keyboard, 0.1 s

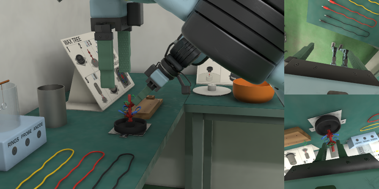R -20 316 1128, -69 71 11, -22 -6 -97, 31. L -45 124 617, 0 100 0, 17 0 99, 110. Base. Camera 416, -1 26 97, 100 2 0

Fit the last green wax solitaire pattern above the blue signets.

R> d2 r2
